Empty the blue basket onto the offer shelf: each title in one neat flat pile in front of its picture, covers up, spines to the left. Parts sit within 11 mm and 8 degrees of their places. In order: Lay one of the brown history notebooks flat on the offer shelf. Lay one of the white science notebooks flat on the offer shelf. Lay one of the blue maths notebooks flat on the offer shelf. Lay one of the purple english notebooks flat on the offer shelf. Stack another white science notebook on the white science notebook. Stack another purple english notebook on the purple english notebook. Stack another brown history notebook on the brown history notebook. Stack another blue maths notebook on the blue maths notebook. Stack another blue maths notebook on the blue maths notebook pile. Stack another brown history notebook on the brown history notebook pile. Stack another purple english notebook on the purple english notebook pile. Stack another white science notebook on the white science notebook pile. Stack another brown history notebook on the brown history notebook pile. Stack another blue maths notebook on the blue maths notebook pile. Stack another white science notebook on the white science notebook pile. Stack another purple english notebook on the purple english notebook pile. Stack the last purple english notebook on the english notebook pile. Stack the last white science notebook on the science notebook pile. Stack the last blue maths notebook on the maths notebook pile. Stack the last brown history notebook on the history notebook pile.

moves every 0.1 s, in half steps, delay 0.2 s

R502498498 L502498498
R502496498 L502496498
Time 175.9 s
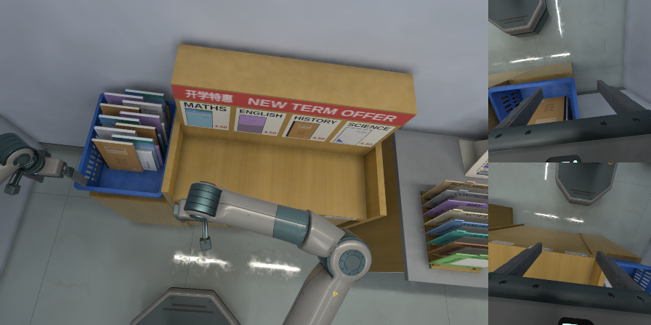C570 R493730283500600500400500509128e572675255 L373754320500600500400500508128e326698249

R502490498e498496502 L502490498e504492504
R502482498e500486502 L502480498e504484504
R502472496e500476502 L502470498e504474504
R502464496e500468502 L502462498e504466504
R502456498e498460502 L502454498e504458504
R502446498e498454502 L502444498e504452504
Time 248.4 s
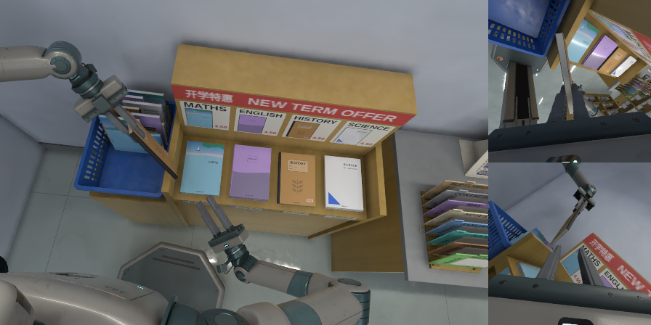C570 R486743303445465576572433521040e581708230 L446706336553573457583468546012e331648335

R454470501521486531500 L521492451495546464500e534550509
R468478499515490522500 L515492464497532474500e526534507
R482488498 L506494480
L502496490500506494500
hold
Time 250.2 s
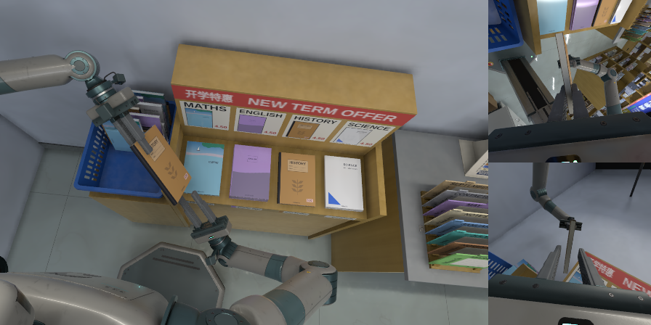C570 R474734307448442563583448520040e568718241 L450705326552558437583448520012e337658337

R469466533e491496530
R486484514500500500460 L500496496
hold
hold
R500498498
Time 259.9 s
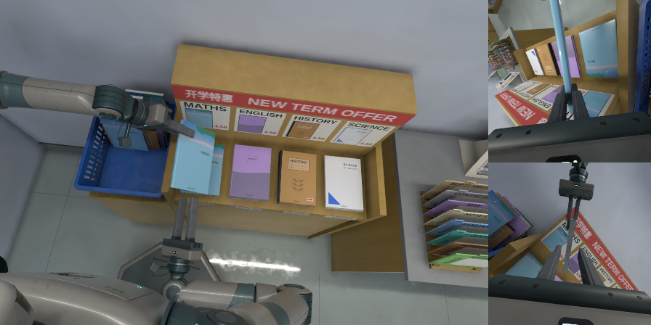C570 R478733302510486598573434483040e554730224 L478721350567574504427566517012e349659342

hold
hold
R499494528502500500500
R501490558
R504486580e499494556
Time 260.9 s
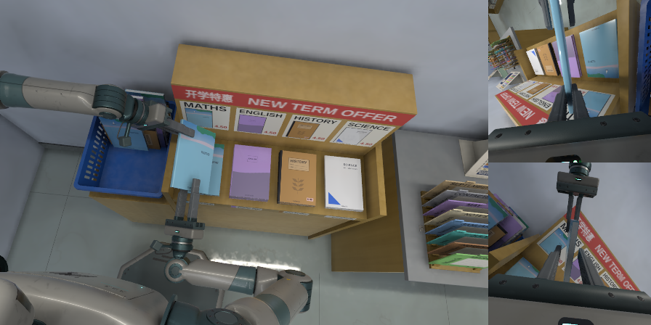C570 R479731317510485598573434482022e554729234 L478721350568573503427567517012e349660342

hold
L502498498500498500518
hold
hold
L498498496
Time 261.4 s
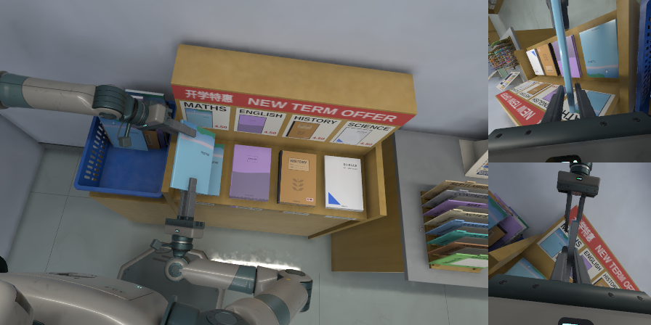C570 R479731317510486598573434483012e554729234 L479721350568574504427566517030e349660342

R502498496 L496496496500500500540
R510508498500500498500 L486486496
R518522500498500492500 L472476497502502500500
R526542509490500480500 L444470505504512504500
R530558515483498466500e532478507 L418476512508526510500
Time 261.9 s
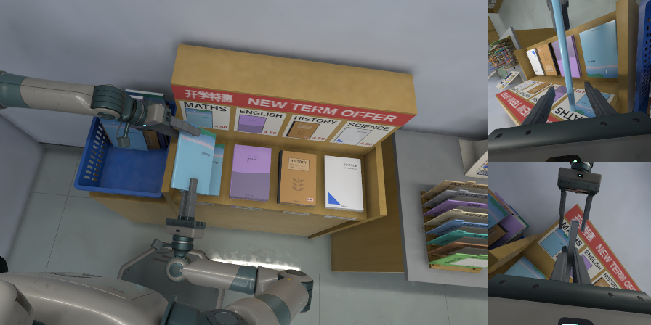C570 R481733317510487599572433483012e555728233 L476719350568574504427566517070e347658341

R526562521475498453500e532476515 L401496524512540514500
R517560522473496447500e526480521 L401520530514550516500
R509556524471496445500e515486524 L401540536516556516500e470510483
R503560526469496443500e505490530 L397548540516562514500e476550479
R501564526469496443500e495494534 L391552541516566512471e484560480
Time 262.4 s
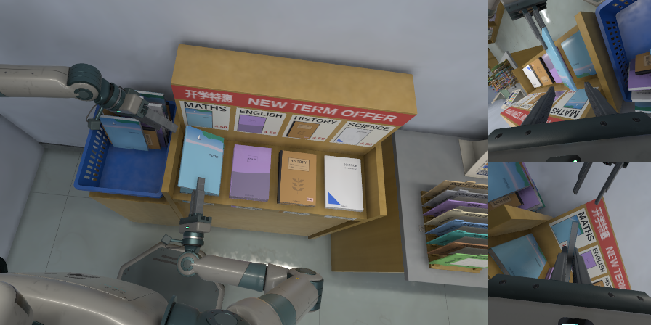C570 R486747322506503600545411500012e561724236 L456720355559580492430556544070e336652337

R493572526471496445500e481502536 L381556545520572514500
R489576522475496451500e473508533 L375560549526574519500
R490566516483498466500e471510527 L371562555533576525500
R494548510489500478500 L369564559539574533500
L366564563545574541500
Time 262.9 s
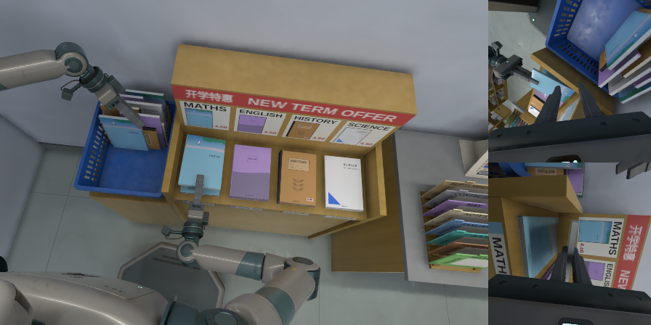C570 R484763328509522597507403522012e558725243 L429733367540589478460538583041e333659334

R500506500 L368564565547570545500
L385566559541562541500
L407566550533550533500
L443556533521532523500
L472542517512518512500
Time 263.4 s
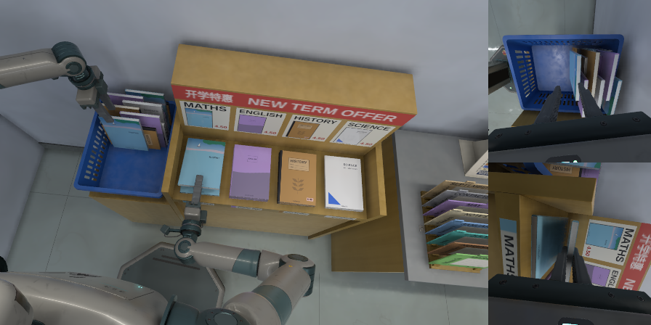C570 R484767328510525596502403524012e556725244 L402749380506600495503505600041e332658334

L492522504e512502506
Le506496504
hold
hold
hold
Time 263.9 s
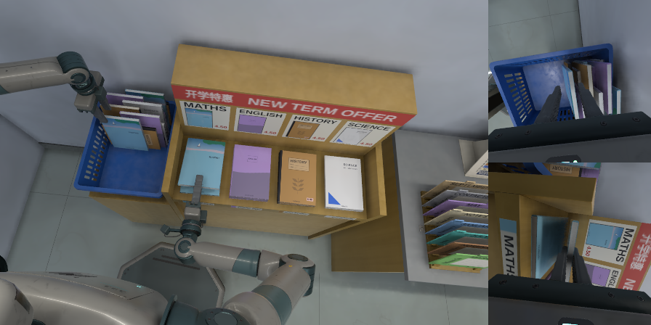C570 R484767328510525596503403524012e556725244 L399754382500600500510500599041e333659335

hold
hold
L502498498
R502496498 L504498498
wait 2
R500496498
hold
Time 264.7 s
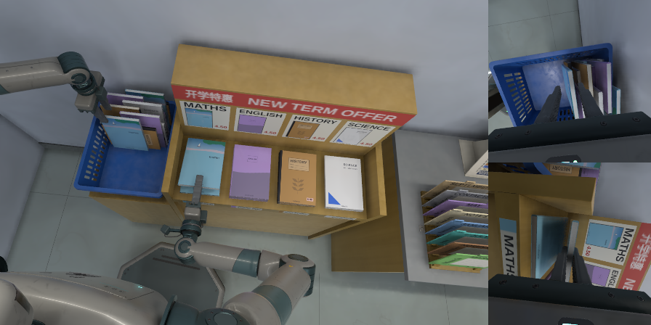C570 R484766328510525596503403524012e556725244 L399754382500600500510500599041e334659335

hold
R500502498 L500508498
R500508500 L500526498502502500500
R500512500 L502548498
R500506500502498500540 L500566500
R502502498502498500540 L500568492
R502500498502500500538 L499560478
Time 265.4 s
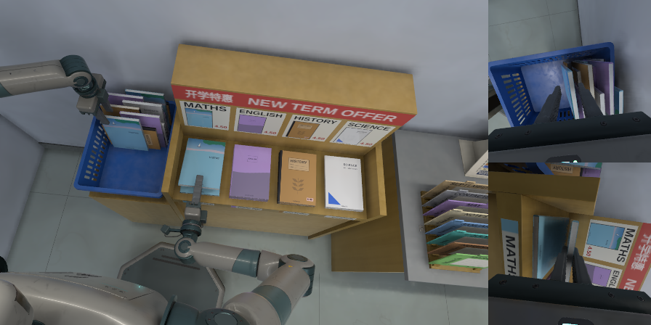C570 R484768329510524596503403524012e556726244 L399760382500600501511499599041e335663335

R502504496488502500500 L499542466
R500508494468502503500e514484518 L497524460
R500510490450500505500e521474531 L497512466
R498510488442498507500e523470541 L498504480500500500460
R497508476450498505500e517478532
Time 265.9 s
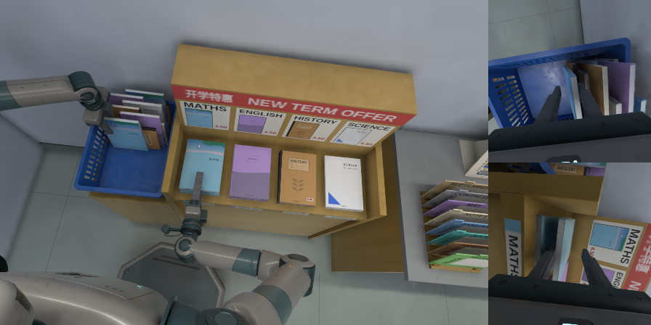C570 R484770329510535593504406535058e558724246 L399771377500600501511499599041e334668333

R497504464466498503500
R495500452482500502500
R495498442492500500482
R495496448502500500500 L500486496
R497492464510496500500 L500470494
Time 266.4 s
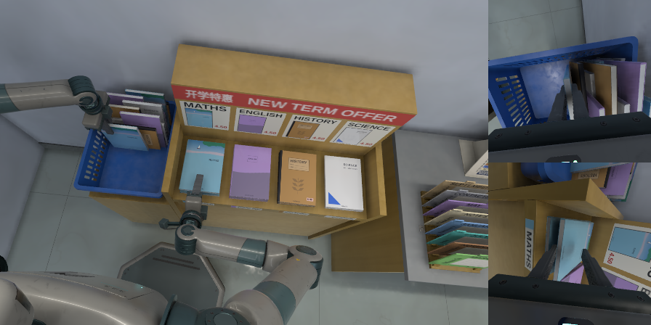C570 R484771322507561579506421561058e560722247 L398772376500600500511500599012e334668333

R499486472520490502500 L500436488
R499476470530482507500 L500400482e472446499
R495470462538476511500e551476449 L501370476
R493466460544470517500e557468449 L499356470
R493466462544468521500e555464453 L503354468496498498500
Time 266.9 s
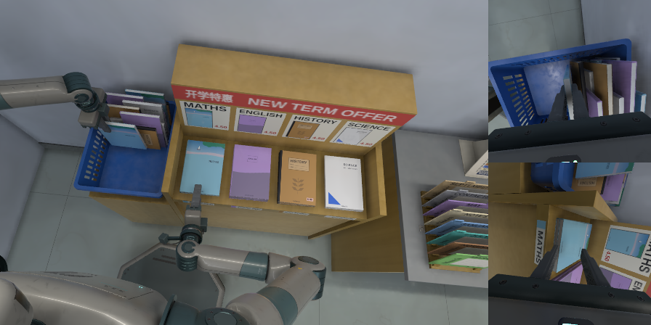C570 R483768314500550586504414550040e566720238 L398760374500600501511499599012e329660332

R495468466543466523500e551464459 L507358466490496496500
R497468472543468523500e539470471 L521368460478490491500
R499470476545470523500e524480483 L537380453466484487500
R499470478548474519500e508492494 L557402443456478483500
R500468482550478515500e494502506 L578428434451474479500
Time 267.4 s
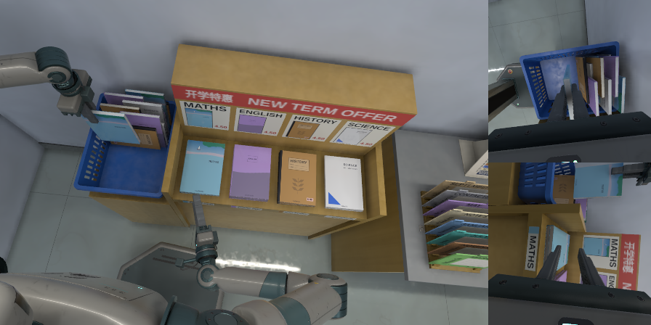C570 R481761307473517595510403520040e576714230 L400729366503600493508506599012e324646331

R498466486552484509500e484514514 L600460424447472479500
R500466488554488505500e473520521 L616486415447472479500
R500466492558490499500 L628504409447472479500
R500464492560492495500 L632510407447472477500
R498464494558494491500 L630512409447474477500
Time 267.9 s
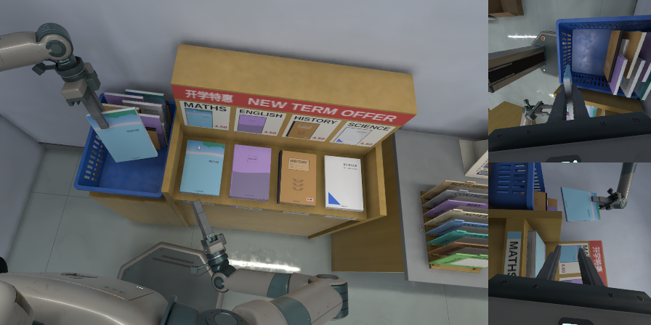C570 R482754303460477589518403483040e572716232 L420718350523588459492544589012e333651336

R496466496556494491500 L626510413449474479500e550578507
R498470498546494491500 L606508429456478481500e542566503
R498478500534494493500 L579506448468482485500
R498486500520496496500 L547502469482490492500
R498492498510498498500 L522498483492494496500
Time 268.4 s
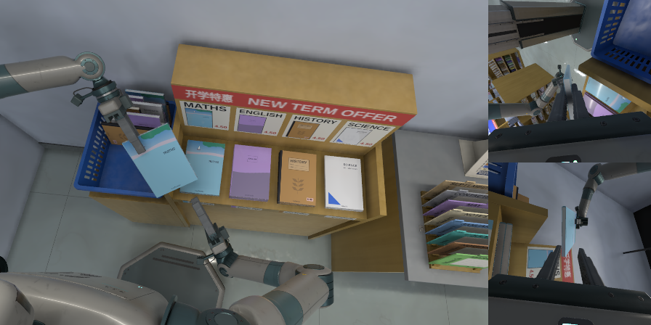C570 R481747303453446570514417446040e566720239 L447721332544563436486575564012e342666337

hold
R500498498
L500498498498500498500
hold
hold
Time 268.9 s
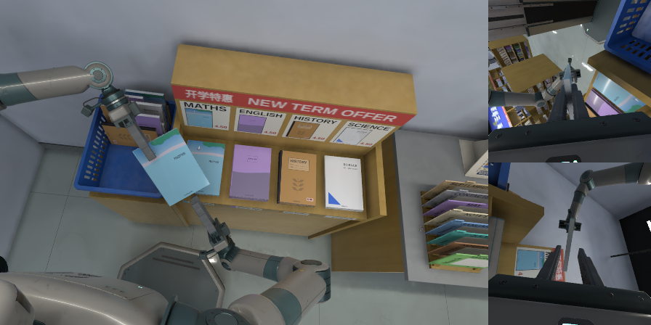C570 R481746303451442565514421441040e565720240 L451721329548558434486579560012e343668337

L500498498500500498500
hold
L498496498
R498498498 L498496498
hold
hold
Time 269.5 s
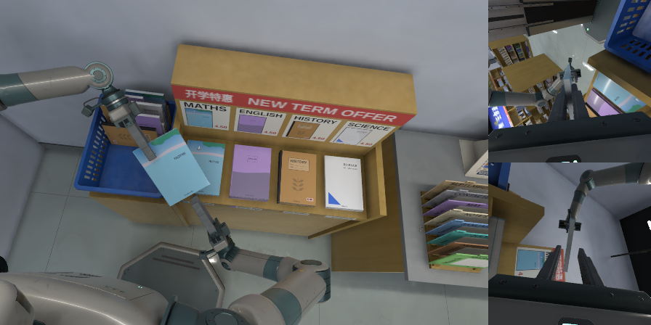C570 R481746303451442565514421441040e565720240 L451722329548558434486579559012e343668337

hold
R486484518502502500500
R471468539
R459454553e491494542
R459452551
R471466533
R488482514500498500460
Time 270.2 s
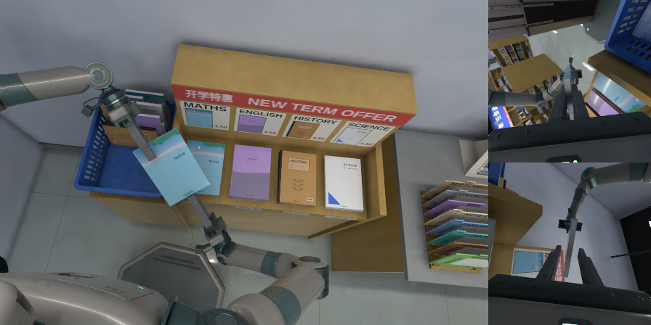C570 R476741310452442565514421440040e564719245 L451722329548558434486579559012e343668337

hold
hold
hold
L500498498500500500518
R500498498502500500500
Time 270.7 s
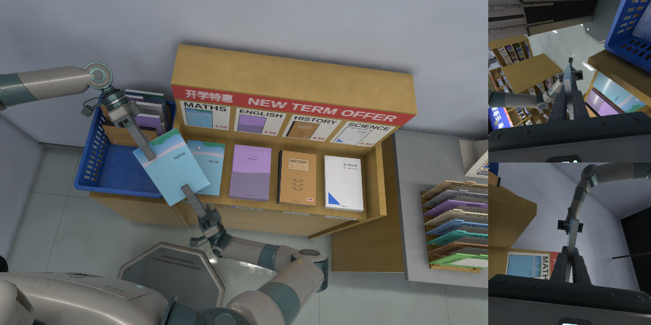C570 R474738313451442565514421440012e564719247 L451722329549558434486579559012e343668337

hold
hold
R502498498 L498498500500500500540
R506506490500502502500 L490490510
R514514484496504502500 L479482524
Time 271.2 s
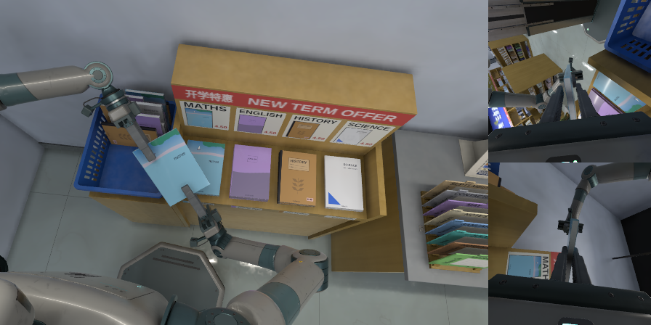C570 R474738313451442565514421440012e564719247 L451721329548558434486579559044e343668337

R524526481488510502500 L461480545508500504500
R534534487478516499500 L444490565518502510500
R536534499466524501500 L430518576532504519500
R536530513458530501500 L424548582541506523500e490460506
R533526525456532501500 L420568582549510523500e486466502
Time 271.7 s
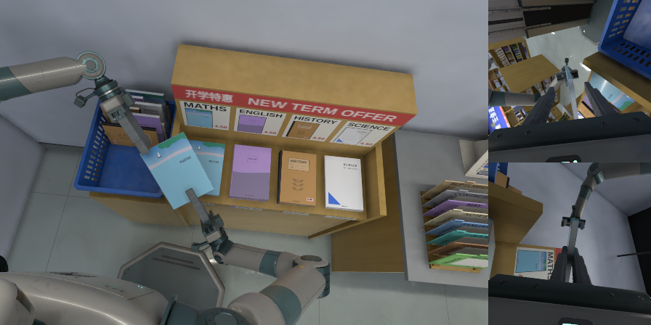C570 R478743311456449574509415448012e567719239 L444719339546564438484575564070e340663337

R531524531456532501500e511498468 L420576586553510521463e482472498
R529522537456532501500e505500478 L418578586553506525500
R527520541454534501500e498504486 L416576588553500529500
R523522545454534501500e488510496 L416574586551494537500
R515528544456532501500e476518507 L418572586549488541500
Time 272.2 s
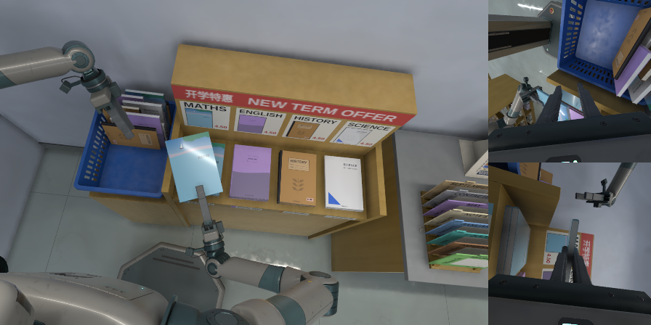C570 R486750318479481596501402481012e569719231 L426735358529589465477542588033e335657336

R497542538458530501500e454532519 L426572576541488541500
R479554532460530501500e435542526 L441572561533488535500
R471550521468524501500 L463562537521492523500
R476536513478516501500 L482546518514496512500
R486520506 L492526504
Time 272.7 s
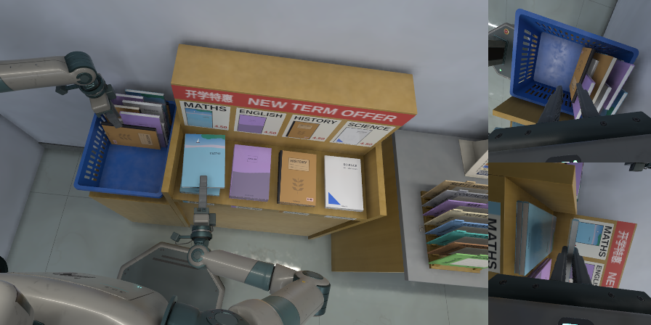C570 R487759327505517598501401517012e559726234 L409752376503600497464504593033e338657338

R494508500498502500500
hold
hold
hold
hold
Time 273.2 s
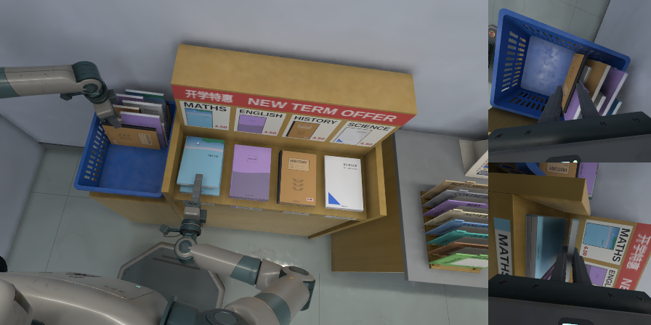C570 R484764328509524597502403524012e555728235 L407757377500600501463499593033e339658338

hold
R502496498
R502494498
hold
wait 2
R502506498 L478506507500518500500
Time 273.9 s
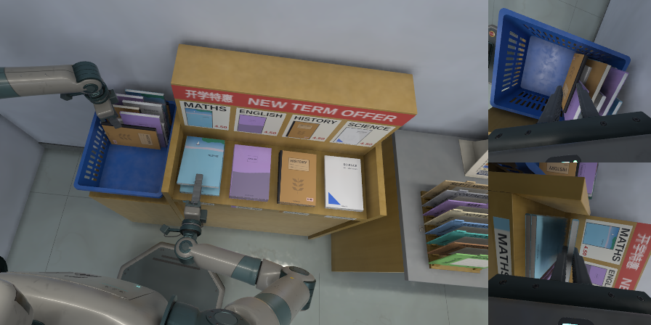C570 R484763328509524597502403524012e555728235 L408757377500600501463499593033e339658338

R502514498 L452518517500538500500
R500514498 L421530526500558500500
R498506498502500500540 L407538532500566500500
R498500498502500500540 L413554528500558500500
R500500498498500500532 L430568518500540500500
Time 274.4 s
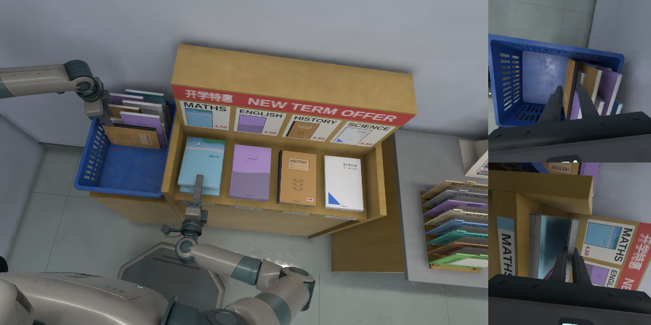C570 R484766329509524597502403524012e555728235 L398761381500600500487500599033e335659336

R502504496480502502500 L456576509
R504510494460502505500 L474574503502508500500e514534498
R502510490446500507500e519480538 L490564498e520532502
R498510484444498507500 L496550492
R497504472456498505500 L500532480
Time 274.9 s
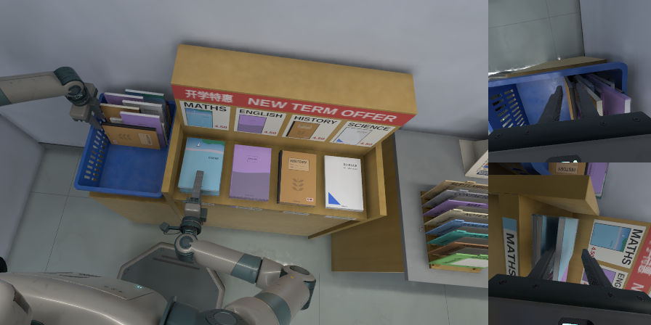C570 R485767328510543590505410542058e557727238 L386778385501600500511500599033e334666333

R493502458472500501500 L503518472
R493500446486500500500 L521514470
R493498442496500500482 L541518477
R497496454502500502500 L552520485
R501490472506502504500 L550518491
